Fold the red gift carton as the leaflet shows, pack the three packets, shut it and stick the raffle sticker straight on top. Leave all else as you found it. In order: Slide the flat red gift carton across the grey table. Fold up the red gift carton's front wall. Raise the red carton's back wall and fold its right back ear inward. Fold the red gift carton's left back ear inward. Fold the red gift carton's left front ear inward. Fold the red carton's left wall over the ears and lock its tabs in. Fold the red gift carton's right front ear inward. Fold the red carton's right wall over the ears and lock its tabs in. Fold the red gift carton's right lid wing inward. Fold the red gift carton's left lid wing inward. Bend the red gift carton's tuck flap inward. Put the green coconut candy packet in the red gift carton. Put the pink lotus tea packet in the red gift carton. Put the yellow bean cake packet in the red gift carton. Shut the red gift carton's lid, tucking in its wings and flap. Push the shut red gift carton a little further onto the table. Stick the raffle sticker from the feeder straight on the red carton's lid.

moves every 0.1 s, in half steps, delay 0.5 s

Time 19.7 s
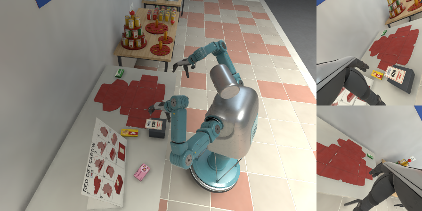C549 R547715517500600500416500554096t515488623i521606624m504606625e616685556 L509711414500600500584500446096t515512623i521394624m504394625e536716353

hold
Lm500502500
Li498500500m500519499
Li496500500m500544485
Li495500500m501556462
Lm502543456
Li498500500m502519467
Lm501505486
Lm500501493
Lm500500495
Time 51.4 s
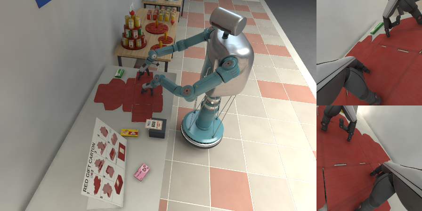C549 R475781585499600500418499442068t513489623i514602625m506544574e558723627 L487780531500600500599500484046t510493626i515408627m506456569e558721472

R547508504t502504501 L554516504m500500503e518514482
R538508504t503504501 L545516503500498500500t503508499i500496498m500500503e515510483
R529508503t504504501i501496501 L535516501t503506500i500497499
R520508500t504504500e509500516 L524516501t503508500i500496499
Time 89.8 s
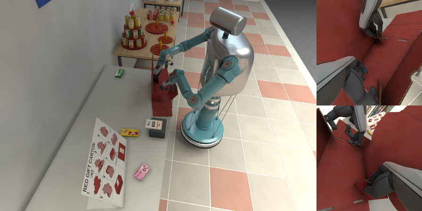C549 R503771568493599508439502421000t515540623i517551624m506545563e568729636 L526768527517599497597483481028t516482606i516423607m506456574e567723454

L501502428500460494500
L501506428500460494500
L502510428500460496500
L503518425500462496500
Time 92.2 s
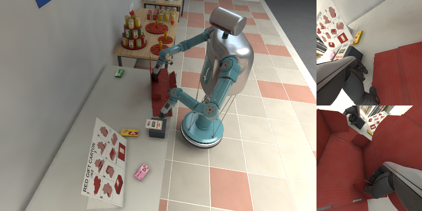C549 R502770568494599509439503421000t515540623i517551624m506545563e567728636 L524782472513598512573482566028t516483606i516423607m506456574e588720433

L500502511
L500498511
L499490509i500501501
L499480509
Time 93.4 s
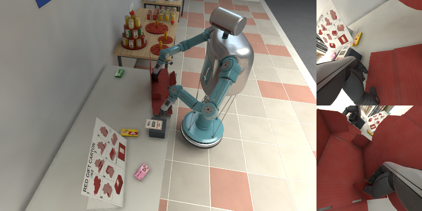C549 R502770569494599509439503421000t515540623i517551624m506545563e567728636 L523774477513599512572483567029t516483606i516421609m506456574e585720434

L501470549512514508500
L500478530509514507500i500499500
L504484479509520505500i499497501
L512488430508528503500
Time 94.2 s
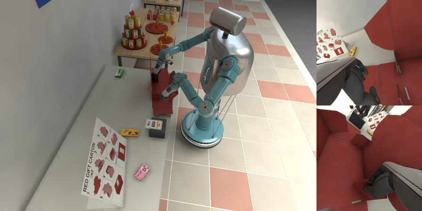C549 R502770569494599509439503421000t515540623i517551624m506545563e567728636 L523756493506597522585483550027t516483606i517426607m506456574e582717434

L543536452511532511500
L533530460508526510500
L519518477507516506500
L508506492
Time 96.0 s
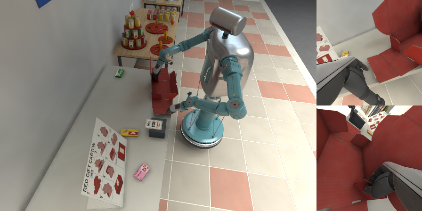C549 R502770568494599509439503421000t515540623i517551624m506545563e567728636 L538766469505595532599492508068t516510624i516397625m506456574e612690414

R502508499 L507544501506504504500
R503508501 L516582506512510508500
L518568523516508506500
R503508501 L509520537514504503500
L500480546513502499500
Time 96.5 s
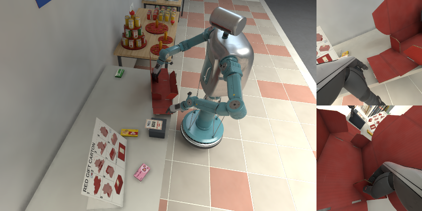C549 R502770568494599509439503421000t515540623i517551624m506545563e567728636 L538767469505595532599492508072t515512623i515394624m506456574e612690414

R502508499 L497464549510504498500
L497478562i504501501
L498504574504502498500i505501501e481552517
L499520570502498506500e485562521
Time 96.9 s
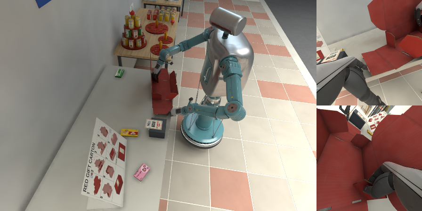C549 R502770569494599509439503421000t515540623i517551624m506545563e567728637 L540777473503592540600495503072t515512623i514394623m506456574e612696415

L500520563502496510500i502500500
L502494558500488515500
L502462556495480519500
L502452556491478521500i501497499
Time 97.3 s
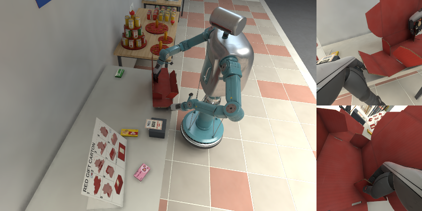C549 R502770569494599509439503421000t515540624i517551624m506545563e568728637 L540774485504589544600494502072t515512623i515394624m506456574e610701416

L499462555492480523500i502496499
L499484544493482529500i502496499
L500500530492484534500i502496499
L499508524493486535500
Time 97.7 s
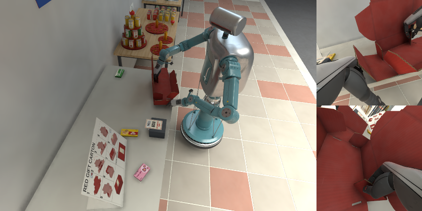C549 R502770569494599509439503421000t515540624i517551624m506545563e567728637 L540773496491590544599505511070t515512623i515398625m506456574e611713421

L499510524493486535500i501498499e536554550
L500506532491482530500
L497498540491476519500
L483490537492482501500
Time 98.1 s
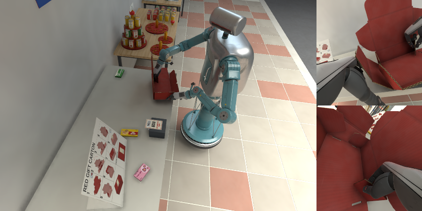C549 R502770569494599509439503421000t515540624i517551624m506545563e568728637 L539768505467587536594525524072t515512623i516394624m506456574e615728430

L466484527492492486500i500498499
L454480519492498480500
L452478520492502480500t502500500
L461480527488502486500
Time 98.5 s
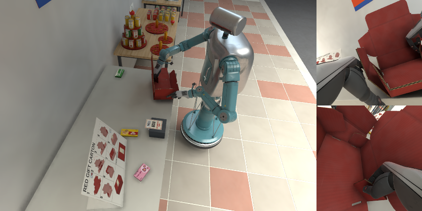C549 R502770569494599509439503421000t515540624i517551624m506545563e567728637 L538769511446580525583545534072t515512623i516395624m506456574e621741444

L470482532482502492500t506498501i501495498
L482490536480500493500
L489496535480496493500i501494498
L492504538479494487500e457510563
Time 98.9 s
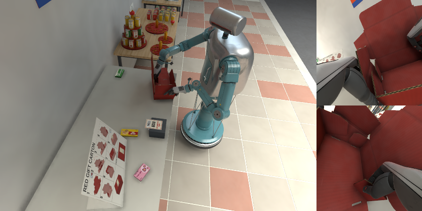C549 R502770569494599509439503421000t515540624i517551624m506545563e567728637 L530765515455587519586537535072t511514622i515397624m506456574e612746453

L491510536483496479500
L492518527487500473500t502497501
R502510495 L494522518489508468500i503502501
R502514495 L499524503493520462500i505505503
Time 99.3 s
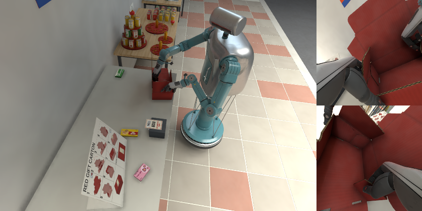C549 R502770569494599509439503421000t515540624i517551624m506545563e568728637 L526763521460591506588537531073t515513622i514394624m506456574e603750465

R503516497 L500522489496532458500t502498500i505507503
R501516497 L500514478497544467500i504509504
L499508472498552475500t499501500i502511504
L498504468499554481500t498502500i501511504
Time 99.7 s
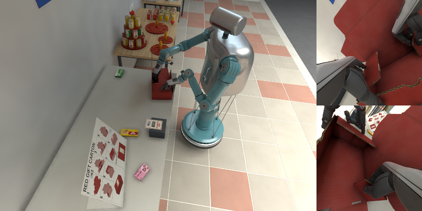C549 R502770569493599509439503421000t515540624i517551624m506545563e568728637 L526765526475597495592526528076t516512623i513387620m506456574e595750475

L496504469500554485500t498497501i500515505
L497504473501550487500t499499500i499512504e488464434
L496502474501546487500t499496501i499513504e486464441
L491504478501540491500i498511503
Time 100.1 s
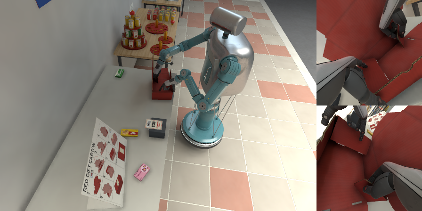C549 R502771569493599508439502421000t516540624i517551624m506545563e568729637 L526767524494600496600506500073t517511623i518389622m506456574e591747468

L489504485502534495500t499496501i497508502
L490506487500530496500t500493501i497506501m500500499
L490506487501528497500t500488502i498509501m500500497
L488506488501528497500t500480503i499518503
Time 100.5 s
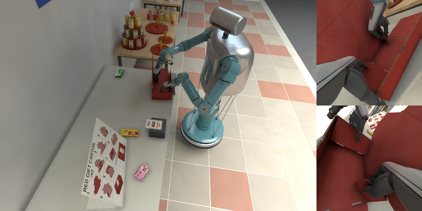C549 R502771569493599508439502421000t516540624i517551624m506545563e568729637 L526766519501600497593498464069t516510623i519396625m506456574e588740455

L488506486501528497500t500480502i500519502m500500497
L488504488499530498500t501477500i501524500m500500497
Rt502528486 L491504489499528498500t501485499i501518500m500500497
L491504493497526499500t500497499i500509499m500500497
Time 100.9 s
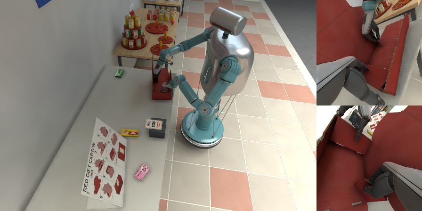C549 R502771569493599508439502421000t516540624i517551624m506545563e568729637 L523766517501600498581497441055t515500625i516405627m506456573e587736450

L491506493497526499500t500505499i500503499
L490504496497526499500t499509500i499499499m501500500
L490504496497524499500t500509499i499496498m500500504
L490504496497524499500t500510499i499494498m500500506
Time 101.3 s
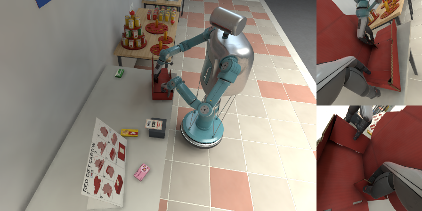C549 R502771568493599508439502421000t515540623i517551624m506545563e568729636 L521767516501600498567497426023t516477626i516421628m506456569e584732447

L490504496497526499500t500505499i499497498
L488504498497526499500t500502499m500500503
L489504500497524499500i499499499
L493504503495522498500t500493499i500505500m500500499
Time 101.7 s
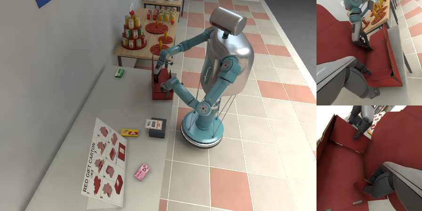C549 R503771568493599508439502421000t515540623i517551624m506545563e568729636 L520767516501600496554496416032t515485626i516420627m507456569e580730447

L493502503493520499500i500506500m500500498
L493504505493520499500t500492499i500507500m500500497
L495504504492520497500t500494500i500507500
L495504504494520496500t500495500i500507500m500500498
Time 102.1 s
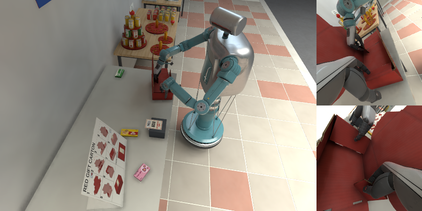C549 R503771568493599508439502421000t515540623i517551624m506545563e568729636 L518767516500600494535494407038t515489624i515416625m506457574e577728449

L496504506494518496500t500496500i501506500
L496506506493512499500t500496500i501507500
L498508505493506499500t500495500
L497508503493502499500i501506499
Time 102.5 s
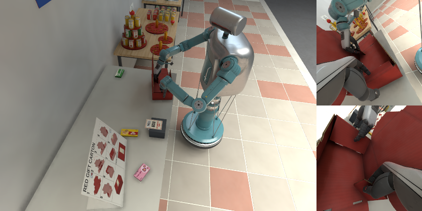C549 R503771568493599508439502421000t515540623i517551624m506545563e568729636 L517767517500599489523490403028t515481624i515421625m506456571e572726452

L497506503t500495499i500506499
Lt500496499
L500504500498500501500
Lt500496500i501504500m500500499
